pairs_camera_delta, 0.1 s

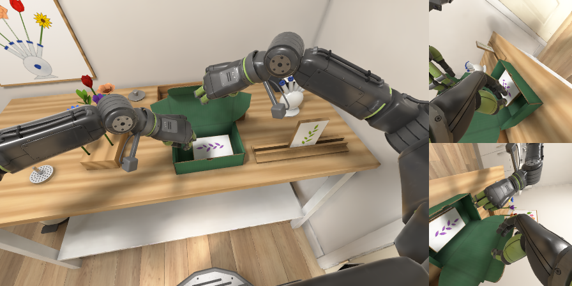R 1 -129 554, -18 0 98, -96 22 -17, 38, tips 15 21 125, 24 73 125, 6 73 125, -10 40 66, -22 39 59. L -98 5 594, -3 29 96, -100 7 -5, 3, tips 16 -39 124, 25 -56 126, 6 -57 126, -10 -41 61, -21 -40 56. Base. Camera 1385, 0 -64 -77

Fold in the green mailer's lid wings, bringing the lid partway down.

R: position x=+34 y=-5 z=+5 rotation rx=-1.0 ry=-4.1 rz=-5.7 grip=+18 thumb thumb_x=+0 thumb_y=-10 thumb_z=+0 index index_x=+0 index_y=+9 index_z=+0 middle middle_x=+0 middle_y=+9 middle_z=+0 ring ring_x=+0 ring_y=+0 ring_z=+0 little little_x=+0 little_y=+0 little_z=+1 | L: position x=-29 y=-34 z=-12 rotation rx=+3.0 ry=+4.8 rz=+5.8 grip=+49 thumb thumb_x=+0 thumb_y=+28 thumb_z=+0 index index_x=+1 index_y=-22 index_z=+0 middle middle_x=+0 middle_y=-24 middle_z=+0 ring ring_x=+0 ring_y=+2 ring_z=+3 little little_x=+0 little_y=+1 little_z=+3 | base forward=+0 left=+0 turn_left=+0.0
